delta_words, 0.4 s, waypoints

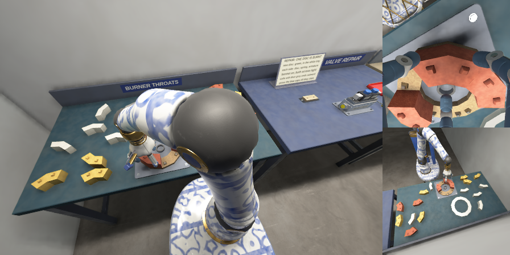R -182 564 286, 1 100 4, -70 -2 72, 74, tips 0 -45 147, 39 22 146, -39 23 147. Base. Camera 653, 0 78 62, 100 0 0

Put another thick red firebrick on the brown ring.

R right 46 up 35 away 37 cw 2 open 1i500501501m500500500 B500500500
